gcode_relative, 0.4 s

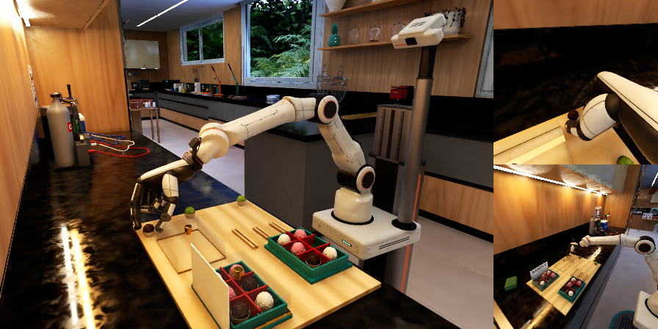R 891 88 45, 35 43 -83, 80 -60 3, 21, tips 21 36 177, 22 97 178, 9 62 105, -14 57 94, -30 55 85. Camera 1005 894 425, -43 -86 -27, -89 45 0

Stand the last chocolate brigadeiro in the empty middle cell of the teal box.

G91 G1 X0.0 Y0.0 Z0.0 A0.0 B0.0 C0.0 S9.8
M100 (thumb) 0.2 5.9 0.0
M100 (index) 0.5 -8.8 0.2
